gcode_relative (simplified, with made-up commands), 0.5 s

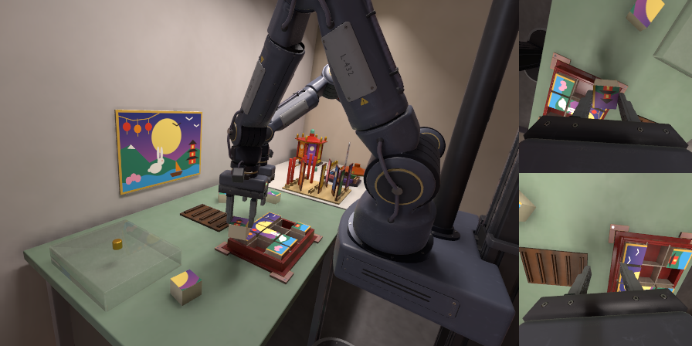R 464 67 92, 0 0 -100, -97 -25 0, 53. L 381 240 109, 0 0 -100, 92 40 0, 45. Base. Camera 27 704 404, 53 -80 -27, -81 -58 10

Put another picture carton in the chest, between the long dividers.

T1 G91 G1 X110.9 Y-45.4 Z-2.2 A0.1 B-0.4 C19.2 S53.4
T2 G91 G1 X-16.6 Y-111.9 Z-0.1 A0.3 B-0.2 C38.4 S42.9
